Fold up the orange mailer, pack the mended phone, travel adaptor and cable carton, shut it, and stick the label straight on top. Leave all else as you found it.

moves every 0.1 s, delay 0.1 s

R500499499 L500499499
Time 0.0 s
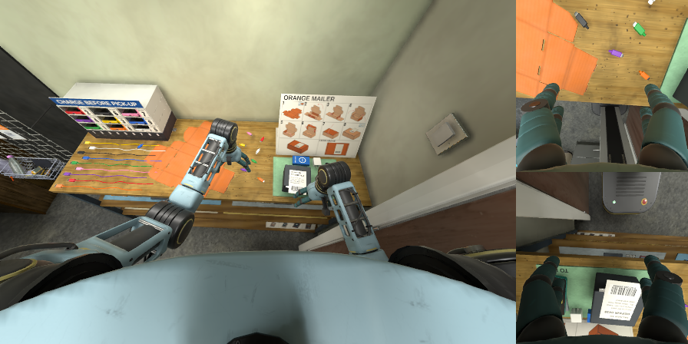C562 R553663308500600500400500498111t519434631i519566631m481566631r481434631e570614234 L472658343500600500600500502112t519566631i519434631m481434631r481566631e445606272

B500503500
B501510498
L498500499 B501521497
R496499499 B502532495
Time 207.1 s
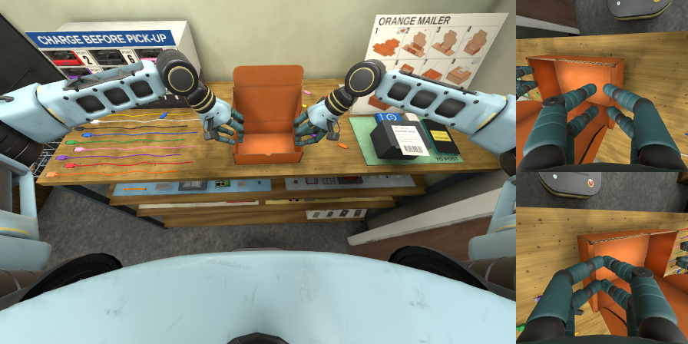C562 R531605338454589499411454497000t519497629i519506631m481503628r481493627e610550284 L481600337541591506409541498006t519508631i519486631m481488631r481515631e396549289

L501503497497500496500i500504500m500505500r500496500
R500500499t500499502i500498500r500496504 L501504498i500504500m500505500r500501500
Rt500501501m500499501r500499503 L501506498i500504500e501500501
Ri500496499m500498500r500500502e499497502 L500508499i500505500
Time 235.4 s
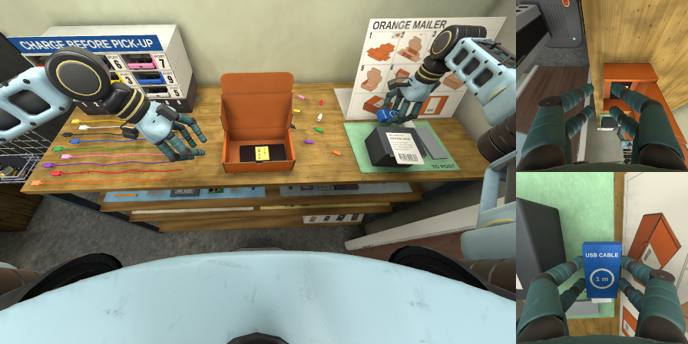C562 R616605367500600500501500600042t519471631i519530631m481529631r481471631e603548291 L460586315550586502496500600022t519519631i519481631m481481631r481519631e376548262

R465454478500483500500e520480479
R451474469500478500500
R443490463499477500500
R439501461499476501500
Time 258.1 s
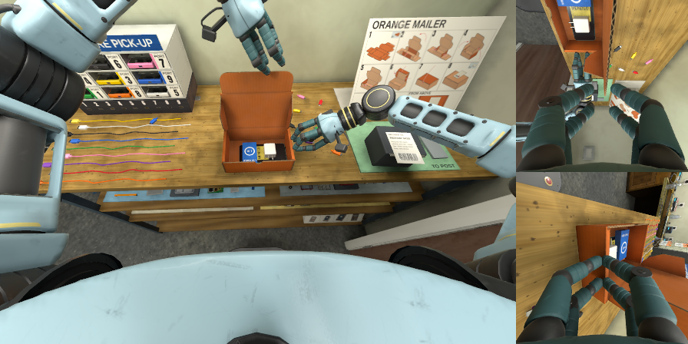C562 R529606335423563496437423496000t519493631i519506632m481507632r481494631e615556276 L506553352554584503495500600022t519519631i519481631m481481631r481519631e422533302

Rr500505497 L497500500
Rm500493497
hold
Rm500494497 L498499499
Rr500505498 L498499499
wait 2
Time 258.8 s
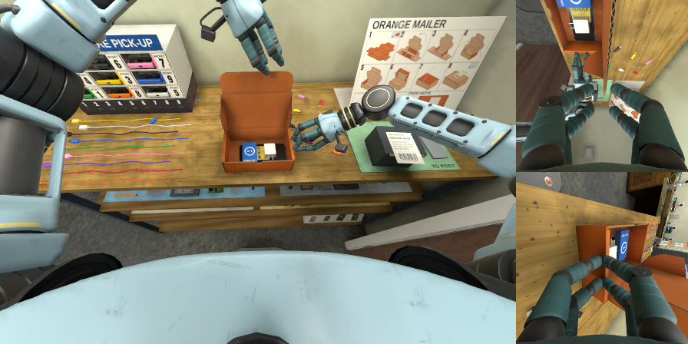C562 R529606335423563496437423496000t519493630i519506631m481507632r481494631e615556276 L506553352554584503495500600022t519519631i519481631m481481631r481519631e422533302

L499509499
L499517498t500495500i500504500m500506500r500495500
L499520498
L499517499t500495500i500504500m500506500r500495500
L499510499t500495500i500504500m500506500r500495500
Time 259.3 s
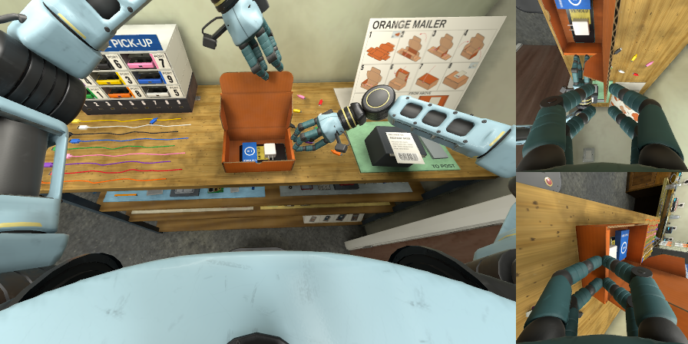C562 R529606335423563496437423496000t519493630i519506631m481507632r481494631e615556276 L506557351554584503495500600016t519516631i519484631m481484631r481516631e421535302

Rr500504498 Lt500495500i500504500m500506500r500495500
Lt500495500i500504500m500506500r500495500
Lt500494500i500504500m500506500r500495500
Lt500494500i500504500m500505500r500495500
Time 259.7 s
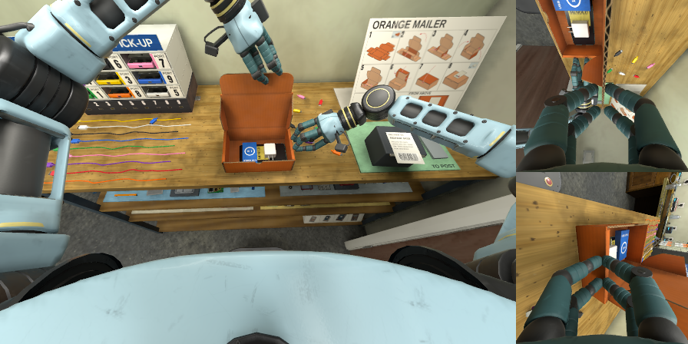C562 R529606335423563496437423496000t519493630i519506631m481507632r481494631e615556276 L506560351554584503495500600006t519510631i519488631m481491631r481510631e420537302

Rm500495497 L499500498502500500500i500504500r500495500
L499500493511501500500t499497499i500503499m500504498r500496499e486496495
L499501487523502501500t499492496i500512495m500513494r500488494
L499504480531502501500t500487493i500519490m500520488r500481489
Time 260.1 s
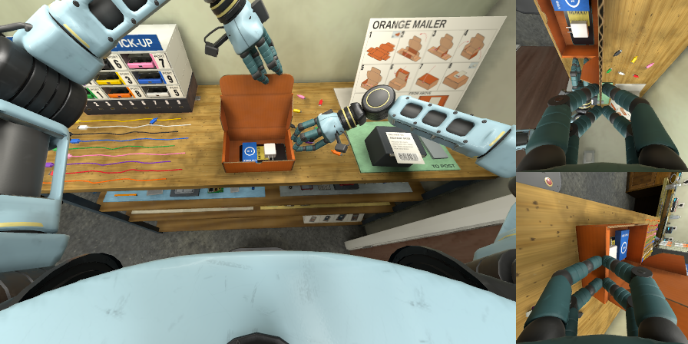C562 R529606335423563496437423496000t519493630i519506631m481507631r481494631e615556276 L506560351554584506495496600000t519506632i519490631m481494632r481507632e419537301

Ri500493497m500496498 L499507474534501501500t500486492i500522488m500522487r500479487
L499511471534501501500t500485492i500522488m500523486r500478487
L499516470533501501500
L499522472531501501500i500520489
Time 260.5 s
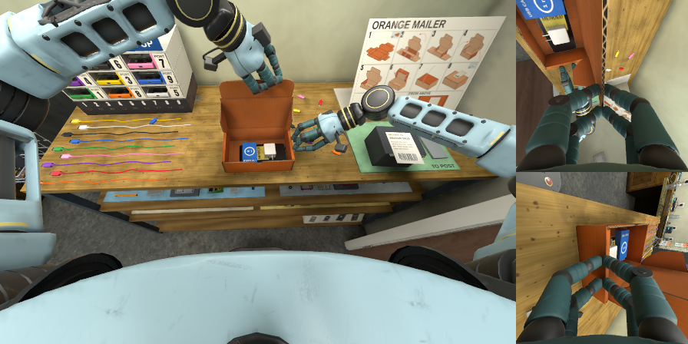C561 R529607335423563496437423496000t519493630i519507631m481507631r481494631e615556276 L506561345553577536497460591000t518505631i519492630m481495631r481506631e407535297

L499527477528501501500
L499531484523500500500
Ri500494498r500503498 L498532491518500500500t500487494i500514493m500517491r500484491
L499530496511500500500t500495498i500504498m500506497r500494497
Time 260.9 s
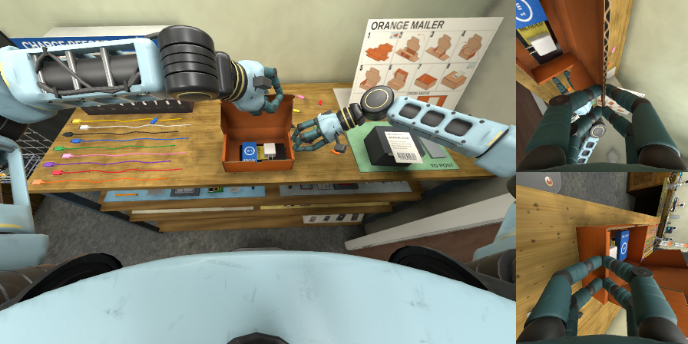C561 R529607336423564496437423496000t519493630i519506631m481507631r481494631e615556278 L506567337553560560498430572000t518507631i519494629m481495631r481506631e401538295

L499525498t500501500i500500499m500499500r500501500e499511501
L499523500499500500500t501503500i500498499m500498499r500504500
L499518502494499500500t501500500i500501498m500500499r500501500
L498503505485499500500t501500500i500501499m500498500r500502500
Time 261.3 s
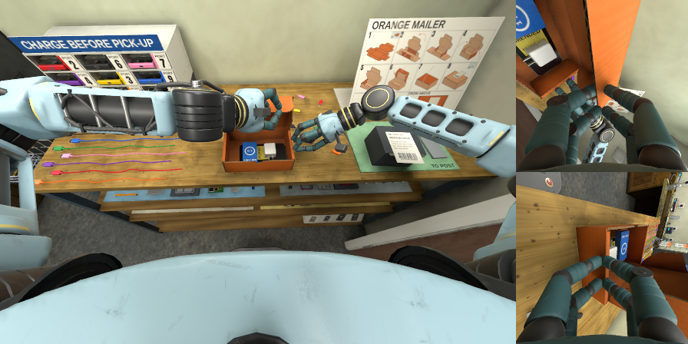C561 R529606335423564496437423496000t519493630i519506631m481507631r481494630e615556277 L507574335553554566499423564006t517511632i519489631m481493631r481508631e401542294

L498486507476499499500t501502499i500496499m500492500r500507500
L498472512469499499500t501505498i500491499m500489500r500510500
L498466515466500498500t502502498i500492500m500493500r500506500
L499462516465501497500t502507498i500492501m500491500r500508500
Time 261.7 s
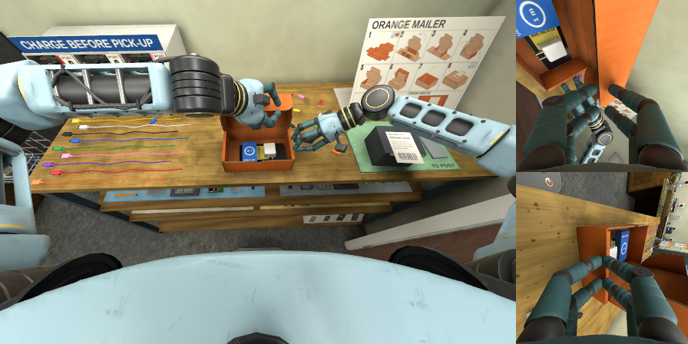C561 R529606335423563496437423496000t519493630i519507631m481507631r481494630e615556277 L506573336552567553498439579017t518517632i519484630m481487631r481513631e402538294

L499461517465502495500t501507499m500493500r500508500
L499465521467502495500i500496501m500493500r500508500
L499472525469501496500t499505501i500495500m500493500r500508500
L499484526475501497500
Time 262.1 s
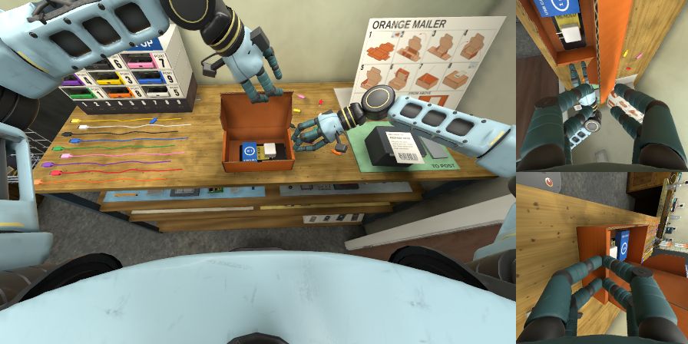C561 R529606335423564496437423496000t519493630i519507631m481507631r481494630e615556277 L506560342555580523497475597032t519525630i519477631m481478631r481522631e408534297

L499494524482500498500i500497500
L498500516490500499500
hold
hold
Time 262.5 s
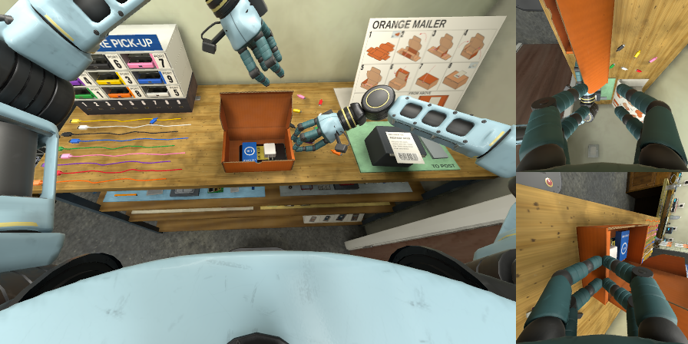C562 R529606335423564496437423496000t519493630i519507631m481507631r481494630e615556276 L506557349557582502498499600038t518527631i519473631m481473631r481527631e418535301

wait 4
L499500500
hold
hold
L499500500
hold
hold
Rm500497498
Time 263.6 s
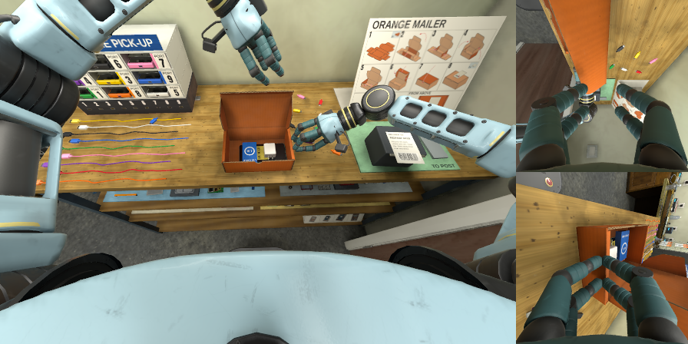C561 R529606335423564496437423496000t519493630i519507631m481507631r481494630e615556276 L506557350557582502497500600038t518527631i519473631m481473631r481527631e419535301

L498504498t500503500i500497500m500497500r500503500
L498512496500499500500
Ri500493498 L498519491r500502500
L498524486e486507496
L499528479506499500500e477508492
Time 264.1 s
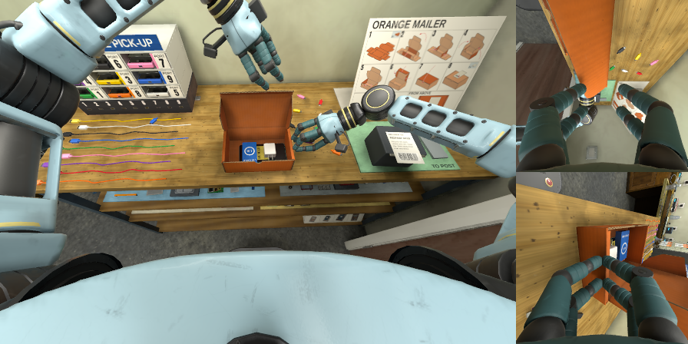C562 R529606335423563496437423496000t519493630i519507631m481507630r481494630e615556276 L506560349557582502497500600043t518530631i519471631m481471631r481530631e417536301

L499532471517499501500
L499535468519500500500
L499538470510501500500
L500539476498501499500
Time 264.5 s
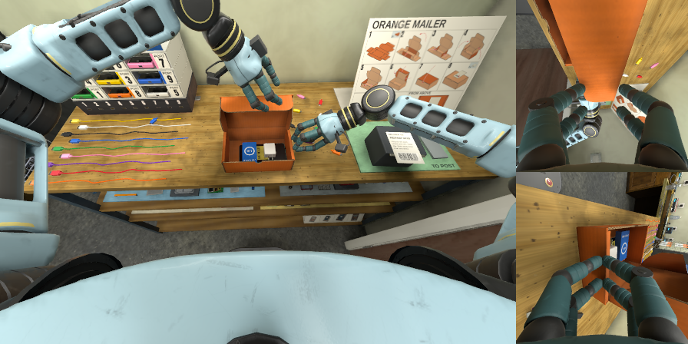C561 R529606335423563496437423496000t519493630i519507631m481507630r481494630e615556276 L506570341556581514495486599044t518530631i519470631m481470631r481530631e408539298

Rm500496499 L500541482491501500500
L500537486492500500500t500498500e498515500
L499532487498500500500i500502500e496509498
L499527487505500500500t501498500i500503500
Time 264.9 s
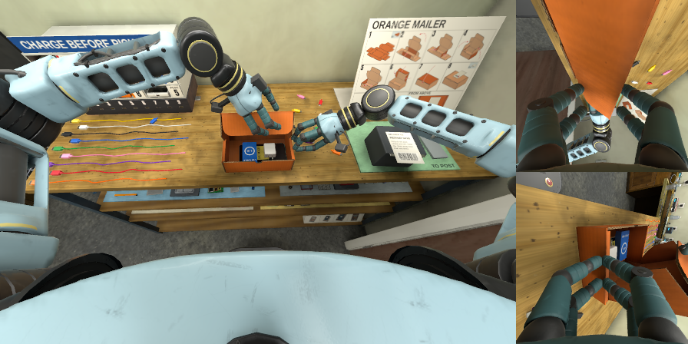C561 R529607335423564496437423496000t519493630i519507631m481507630r481494630e615556277 L506583334557581511496490599048t518531631i519468631m481470631r481530631e406544297

L499524488510500500500i500503500m500502500r500499500
L499522490512500501500t500495499i500509499m500507499r500493499
L499521492512500501500t500494499i500513498m500509498r500491498
L499519493512500501500
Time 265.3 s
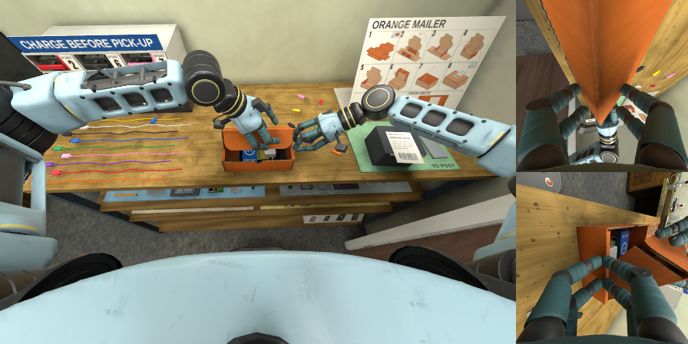C561 R529606335423563496437423496000t519493630i519507631m481507631r481494630e615556277 L507591330557580518496481598051t518531631i519464632m481472631r481528631e403546295

L499518494512500500500t501497500i500512498r500496499
L499514495509500500500i500510498r500499500
L499509498505500500500t501499500i500507499m500501500r500502501
Li500505499m500499500r500504501
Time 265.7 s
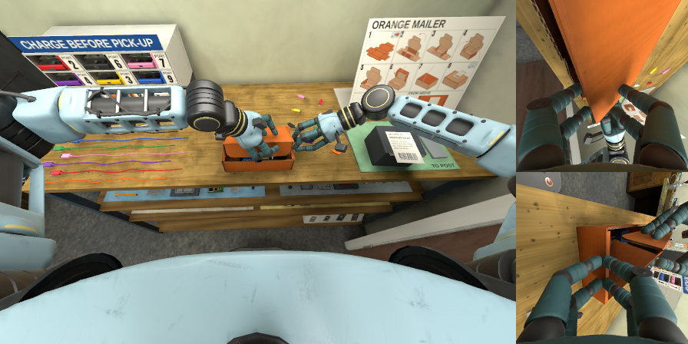C561 R529606335423564496437423496000t519493630i519507631m481507631r481494630e615556277 L507596328556577529496467594046t518529630i519467631m481477630r481521629e401547294

Lt500500501i500503500m500498501r500505501
Rt500503499 Lm500497501
Lt500501501i500503500r500503501
Rm500497498 Lm500498500r500502500
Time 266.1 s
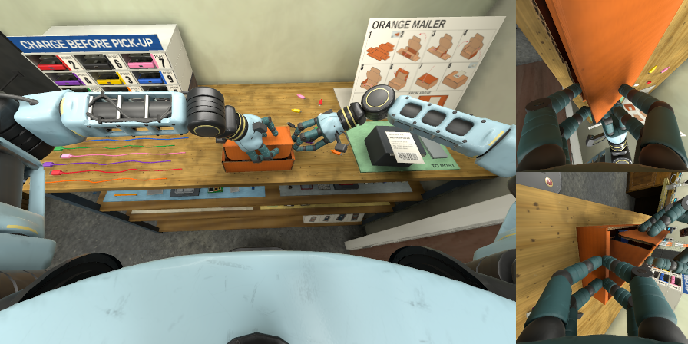C561 R529606335423564496437423496000t519493630i519506631m481507631r481494630e615556277 L507597327556577530496465594049t518530631i519465631m481475631r481526630e401548294

Lm500498500r500502500
Rt500502499 Li500504500
Rr500503499 L499503500497500500500i500505500
L499506498492500500500t500499500i500506500m500502500r500499500
L499509498486500499500t500498500i500509499m500503500r500497500
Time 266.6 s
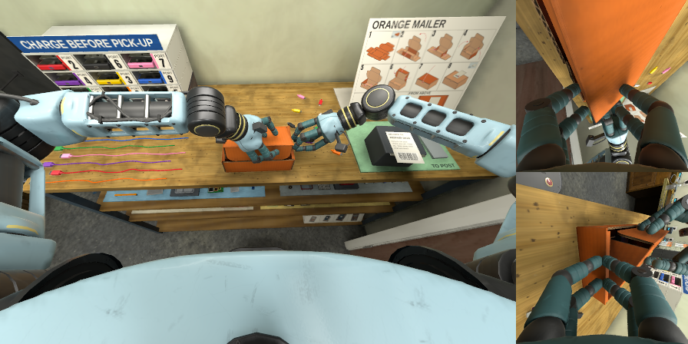C561 R529606335423564496437423496000t519494630i519507631m481507630r481494630e615556277 L507597327556577529496467594052t518531631i519464631m481473631r481528631e401548294

L499510499482500499500t500495499i500513498m500506499r500494499
L499509499481500499500i500510498
L500507497482500499500i500507499m500504499
L500506495483500500500t501492499i500510499m500505499r500495499
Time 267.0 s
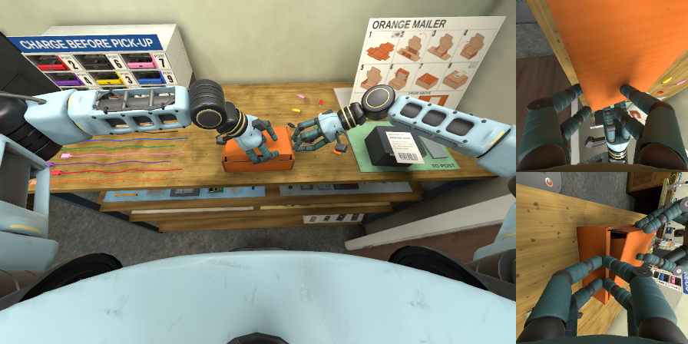C561 R529606335423564496437423496000t519494630i519507631m481507630r481494630e615556277 L507600325557581514496485599047t518532631i519469631m481477630r481523630e402549295

L499505492484500500500t501491499i500510499m500505499r500495499
L499503493487500500500t501490499i500511498m500506499r500494499
Lt500501501i500496501m500492502r500508502
L496491498t500504501m500490502e497494499
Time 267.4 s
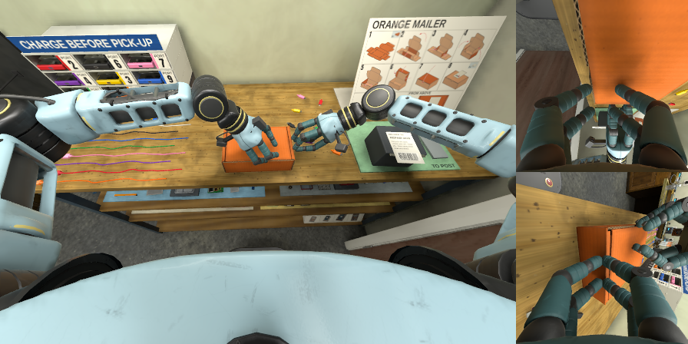C561 R529606335423563496437423496000t519494630i519507631m481507630r481494630e615556277 L507601323557582501496501600029t518524630i519480630m481482629r481518629e403551295

L491478499
L491476500
Rm500496499
L497494500t501500500
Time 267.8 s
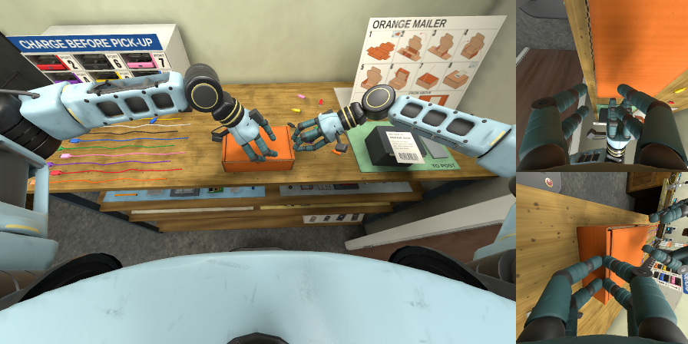C561 R529606335423563496437423496000t519494630i519507631m481507630r481494630e615556277 L505595322557582500496503600040t518529631i519473631m481473631r481527631e402548295

Lt500499500
hold
R499500500500500500500
hold
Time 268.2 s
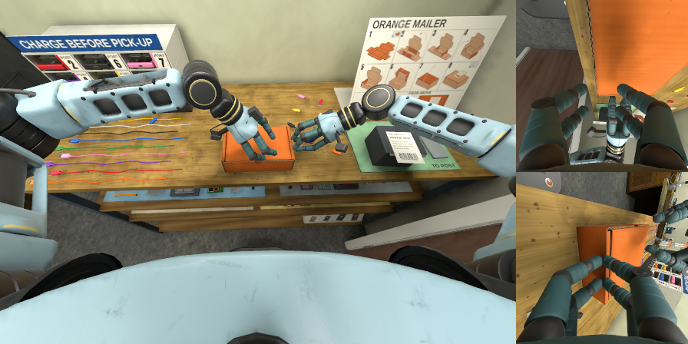C561 R529606335423563496437423496000t519494630i519507631m481507630r481494630e615556276 L505594323557582499496504600040t518528631i519472631m481472631r481528631e402548294

hold
R499500499
hold
R500499498t500502499 L499500500499499500500t500494500i500506500m500506500r500494500
R506492495t500498500i500499499m500501500r500498500 L497499508495494499500t500488500i500512500m500512500r500488500
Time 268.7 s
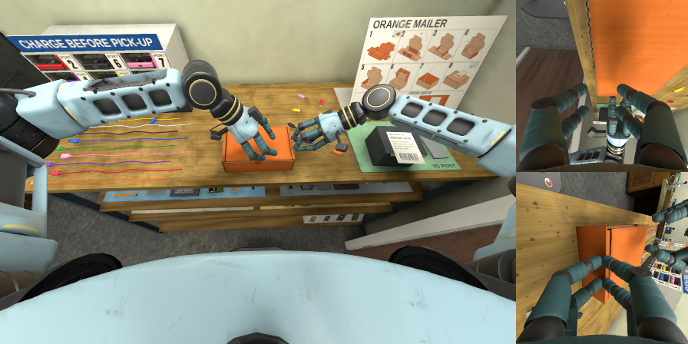C562 R529606335423563495437423497000t519493630i519506631m481507630r481494630e615556276 L505594322557582499496504600039t518528631i519472631m481472631r481528631e402548294

R514484492500501500500t500492501i500508500m500510501r500490501 L495498517490488498500t500493500i500507500m500507500r500493500
R525477492500508500500t500488501i500514500m500515501r500485501 L493497527484481497500t500493498i500511497m500511497r500489497
R534474493500516500500t500490500 L492497534481477496500t500496500i500505500m500505500r500495500
R539474495500524500500m500507500r500493500 L491498538479475496500t500493498i500510497m500511497r500489497
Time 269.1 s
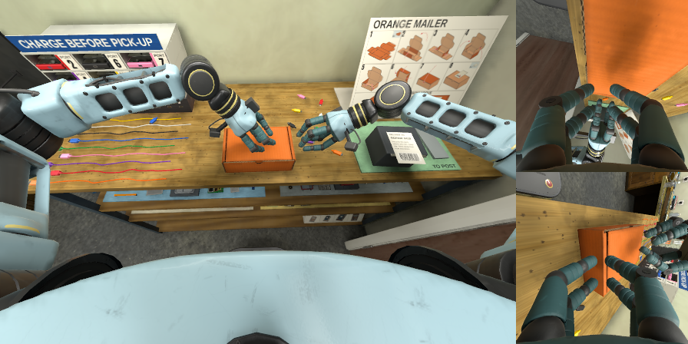C562 R535601333423563499437423500014t519484631i519514631m481517631r481483631e618554272 L503594329559580497482517597017t518517630i519484630m481484630r481516630e403549294

R541475495500529500500 L490498540478474495500t500499501i500500501m500500501r500500501
R541476497500533500500i500501500m500500499r500500499 L488499540478474495500t500494498i500509497m500509497r500491497e510503506
R542478497500534500500m500499500r500501500 L488499540478473495500t500502501i500497501m500496501r500504501
R543481498499534500500t500501500m500499500 L487499540479473496500
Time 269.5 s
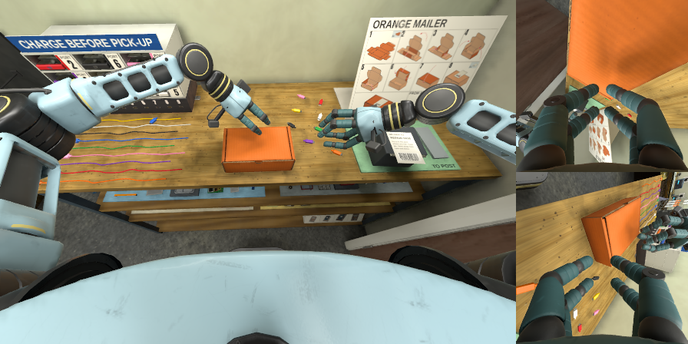C562 R549593333427564525440423521022t519480631i519519631m481521631r481479631e625549254 L500593342565576495457542580006t518512630i519490629m481490629r481510629e405551296

R544485498499534500500m500499500 L487500539478473496500i500495502m500495502r500505502
R545489499500534500500r500501500e500494455 L486500539478474496500
R545493500500535500500m500499500 L486501539478474496500
R545496500500535500500i500499500r500501500 L485501539479473496500
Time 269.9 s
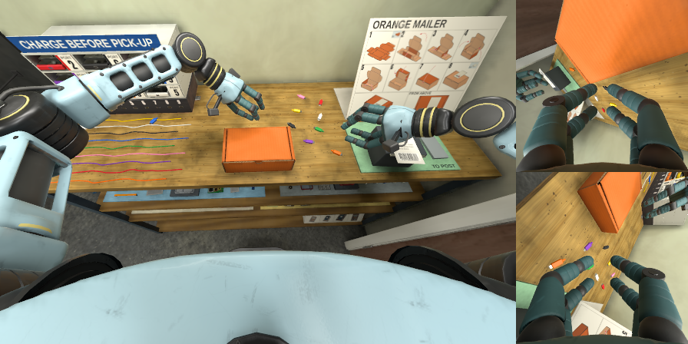C562 R565588333443564551453423543022t519481631i519519631m481520631r481480631e626545237 L496593356570572496439562550013t518515631i519485631m481485631r481515631e409552298

R545499500500535500500m500499500 L486501538479474496500
R545501500500535500500 L487502532482477496500e517500507
R546501500500535500500 L489502525486482497500
R546501501500535500500e497498487 L493501515492488498500
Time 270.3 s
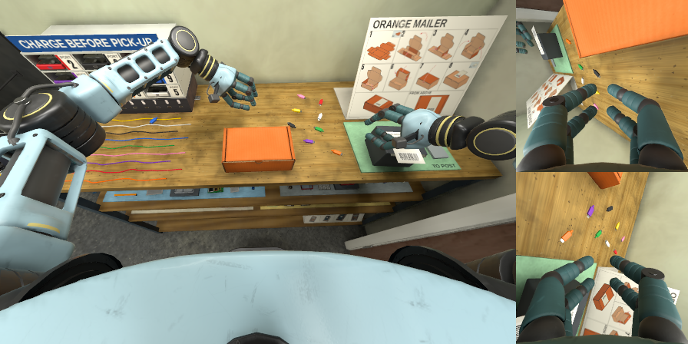C562 R581588334468564570474423559021t519481631i519518631m481519631r481481631e625542225 L492594369573568500433573515014t518515631i519485631m481485631r481515631e415553300

R546502501500534500500 L496500507496494499500
R546502501500530500500
R546502501500524500500
R540501501500515500500
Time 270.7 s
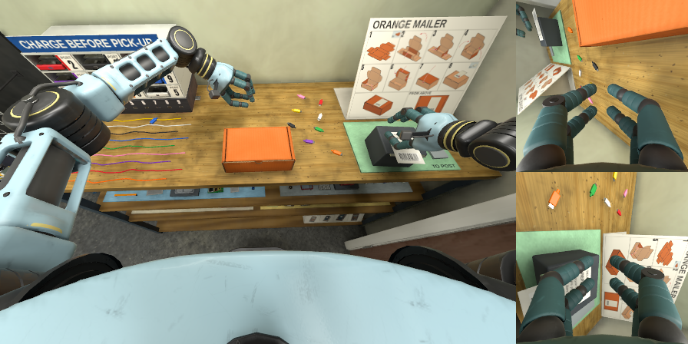C562 R597589335495564576497423564021t519481631i519518631m481519631r481481631e624542221 L490594372574567502433574505014t518515631i519485631m481485631r481515631e417553301

R532501501
R520500500
hold
hold
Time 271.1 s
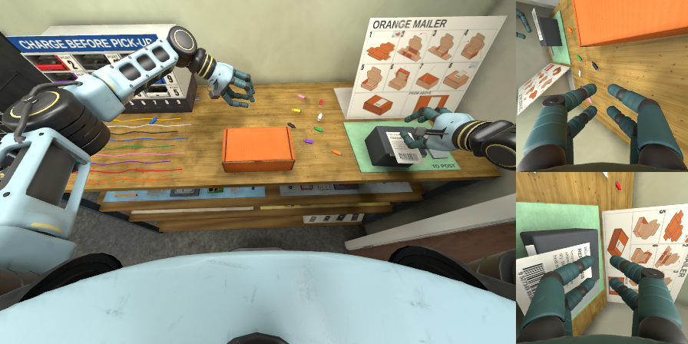C562 R608590336502564577504423564021t519481631i519518631m481519631r481481631e623541220 L490594372574567502433574506014t518515631i519485631m481485631r481515631e417553301

R500499499
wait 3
L499499498
R497499499 L500498498
hold
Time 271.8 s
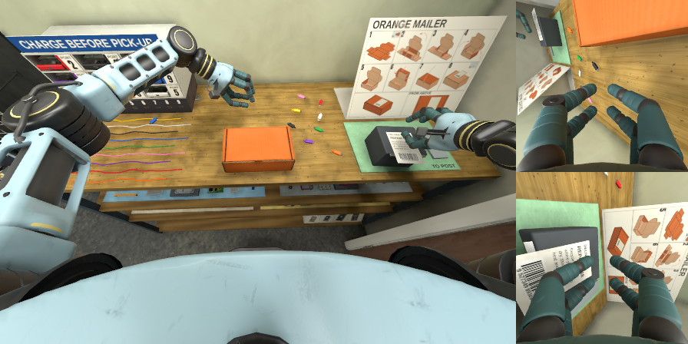C562 R608590336502564577504423564021t519481631i519518631m481519631r481481631e623541219 L490594372574567502433574506014t518515631i519485631m481485631r481515631e417553301

L500499498
hold
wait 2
B499500500
B490500500
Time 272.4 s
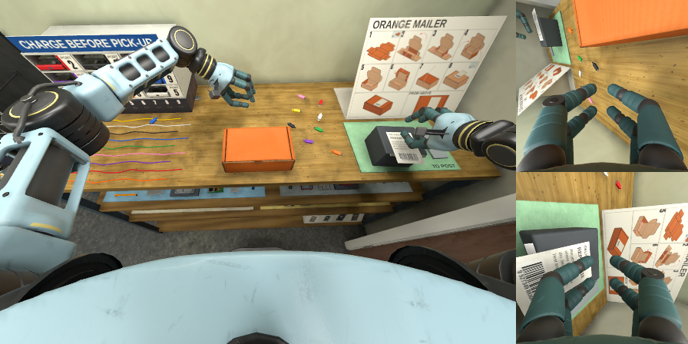C562 R608590336502564577503423564021t519481631i519518631m481519631r481481631e623541220 L491594371574567502433574506014t518515631i519485631m481485631r481515631e417553301

B475500500
B460500500
B454500500
B456500500
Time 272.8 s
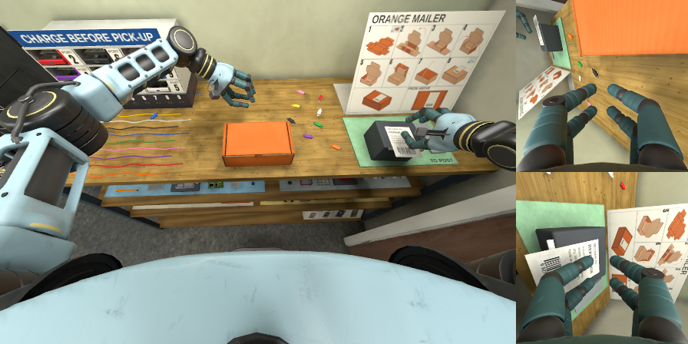C562 R608590334502565576503424565021t519481631i519518631m481519631r481481631e623541216 L491594370574567501433574505014t518515631i519485631m481485631r481515631e416553298

B467500500
B484500500
L499504506
hold
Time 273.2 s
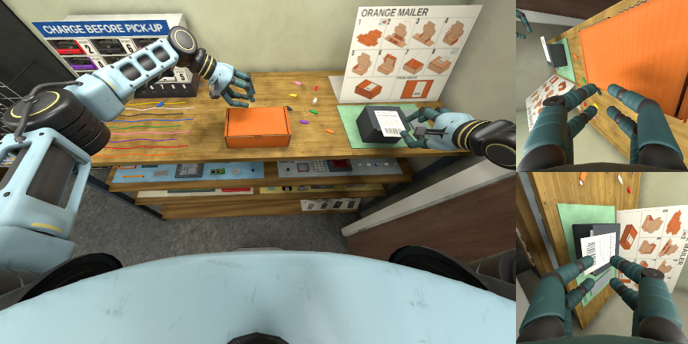C561 R608589337502564577503423564021t519481631i519518631m481519631r481481631e623542223 L491593372574567502433574506014t518515631i519485631m481485631r481515631e417554304

hold
hold
hold
hold
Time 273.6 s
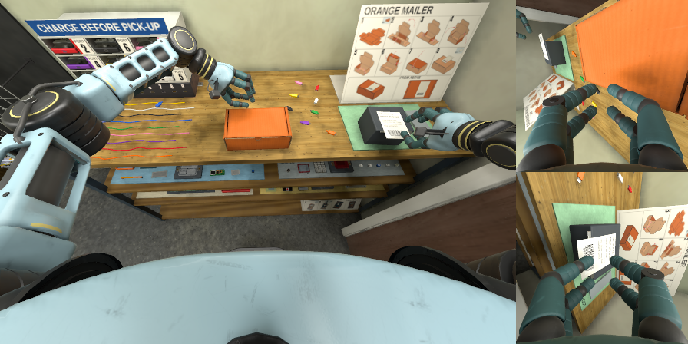C562 R608590335502565576503424564021t519481631i519518631m481519631r481481631e623541219 L491594371574567502433574506014t518515631i519485631m481485631r481515631e417553300

hold
hold
hold
hold
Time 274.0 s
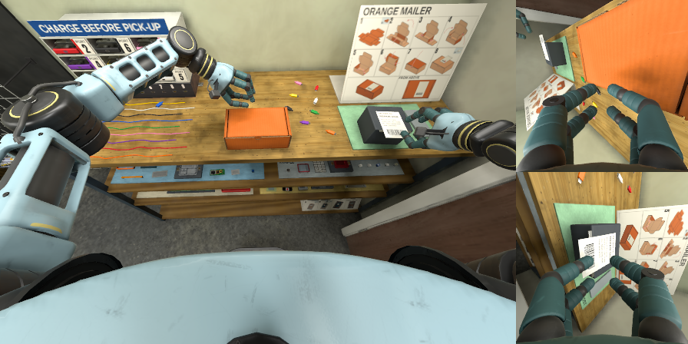C562 R608590336502564576503424564021t519481631i519518631m481519631r481481631e623541220 L491594371574567502433574506014t518515631i519485631m481485631r481515631e417553301

R497506498
R496514500500500499500
R496526501
R498531501
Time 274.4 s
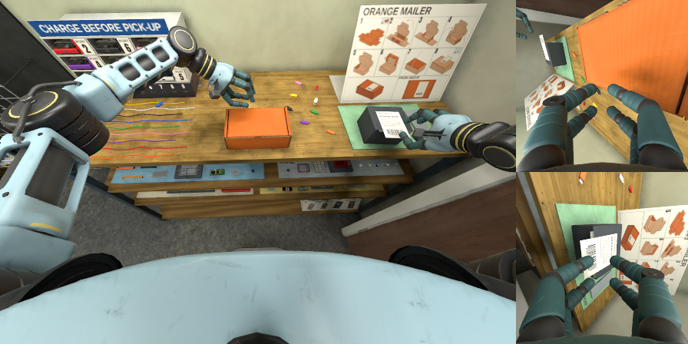C562 R607592336502564577503423564021t519481631i519518631m481519631r481481631e623541220 L491594371574567502433574506014t518515631i519485631m481485631r481515631e417553301

R498528503
R499519506
R499509511
R500502514t500504500i500494500m500495500r500505500
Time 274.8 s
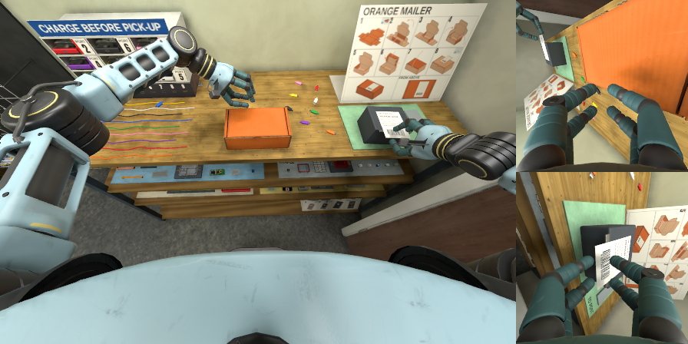C562 R607601337503564577503423564021t519481631i519518631m481519631r481481631e624543224 L491594371574567502433574506014t518515631i519485631m481485631r481515631e417553301

R500497511
R500494505t500504500i500494500m500495500r500505500
R499493499t500504500i500494500m500495500r500505500
R499493497t500504500i500494500m500495500r500505500
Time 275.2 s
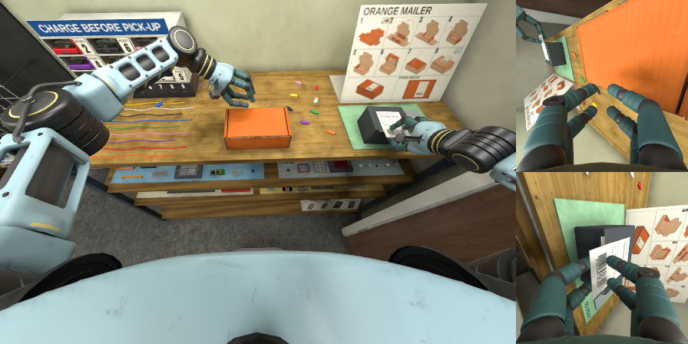C562 R607601341503565576503424564012t519485631i519513631m481515631r481485631e625544228 L491594371574567502433574506014t518515631i519485631m481485631r481515631e417553301

R499494497t500504500i500494500m500495500r500505500
R499494498t500504500i500494500m500495500r500505500
R499496498t500504500m500495500r500505500
Rt500504500m500495500r500505500
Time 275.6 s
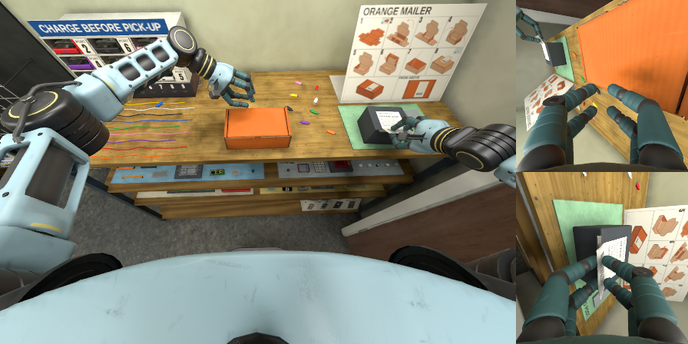C562 R607599341503564576503424564000t519490631i519507631m481509631r481491631e625543227 L491594371574567502433574506014t518515631i519485631m481485631r481515631e417553301

Rt500505500i500499499m500499500
R499497499t500502499i500494497m500496498r500504498
R499489503t500504498i500489495m500491496r500509496
R499480507t500505497i500487494m500489495r500510495
